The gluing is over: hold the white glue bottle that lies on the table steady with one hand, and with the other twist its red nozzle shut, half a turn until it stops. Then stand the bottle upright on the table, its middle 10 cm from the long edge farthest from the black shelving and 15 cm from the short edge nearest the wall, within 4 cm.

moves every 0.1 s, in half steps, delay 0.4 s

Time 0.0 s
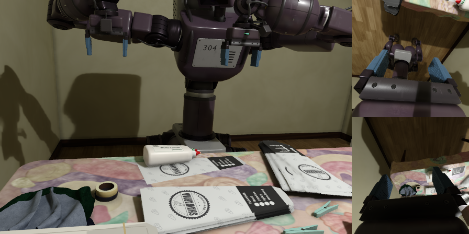C515 R449505456499600500598501519094e391472519 L555509463500600500402500480094e640476461

hold
R499508498e501520493 L499510498e499518494
R501526497503500501500e499558482 L501528497503500501500e497550481
R502548495504500500500e502594474 L500550496505500502500e495582466
R501558493e503612476 L502560495e493592458
R499556498500500500500e504612482 L502554499e490586457
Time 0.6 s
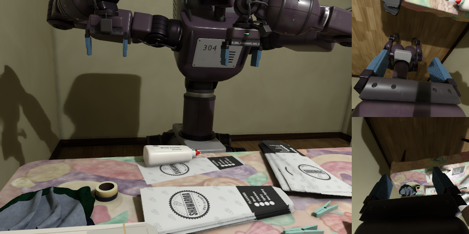C515 R449506456499600500598501519094e391473519 L555509463500600499402500480094e640477461

R497544504e504602486 L500540504e487570459
R498532505497500499500e507590487 L500528504497500499500e482558459
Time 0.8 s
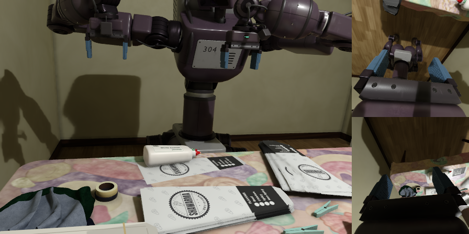C515 R449511456499600501598501519094e391481517 L555514462499600502402500480094e639485458

R499514503497500499500e505568488 L499512503496500497500e484534466
R499500503497500499500e503536494 L499498503
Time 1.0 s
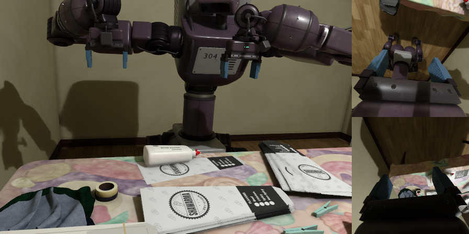C515 R449517455499600502598500519094e391493515 L555520462499600502402500480094e639494454

L497492504497500499500
hold
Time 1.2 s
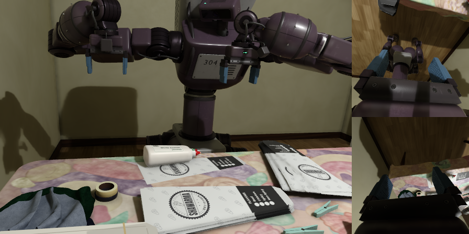C515 R449520456499600501598500519094e392503514 L555524462500600501402500479094e637501450

hold
R504506495501500502490 L502506495501500502460
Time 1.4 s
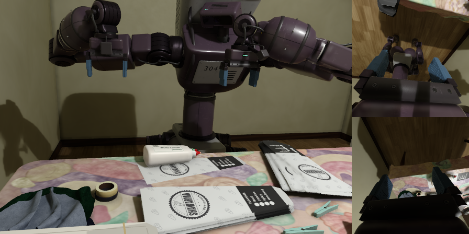C515 R448520456500600499598500519094e392508512 L555523463501600500402500480094e636502447

R519506489498508501500e500472487 L500500500499496503460e507494501
R538512477498516501500e501446472 L500498500497492506460e513484502
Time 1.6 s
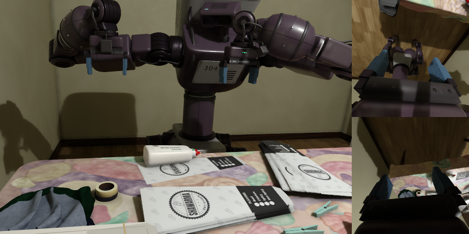C515 R448520457500600499598500519094e392507513 L554523463500600499402500480094e636501448

R560520460498524501500e508432443 L499502498496488509460e519476506
R576526452498532501500 L499502498495486512460
